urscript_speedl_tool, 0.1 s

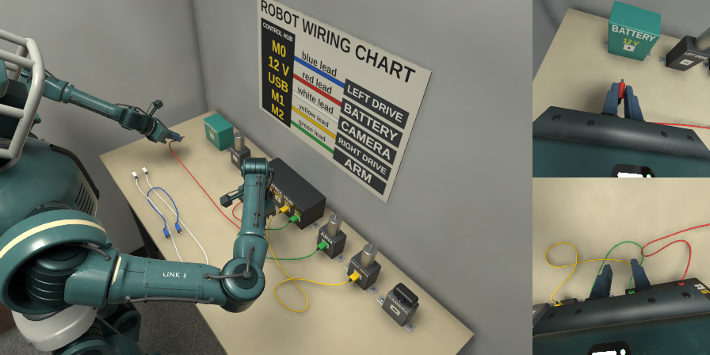R -30 822 653, -1 100 -1, -60 0 80, 34. L -339 851 1094, 56 71 43, 60 1 -80, 12. Base. Camera 954, 0 70 72, 100 0 0

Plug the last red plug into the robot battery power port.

speedl(in_tool([0.000, 0.000, 0.000, 0.00, 0.00, 0.00]), a=5) # right
rq_move(177) # right
speedl(in_tool([0.051, 0.004, 0.071, 0.00, 0.00, 0.00]), a=5) # left
rq_move(255) # left
set_base([0.000, 0.000, 0.00])
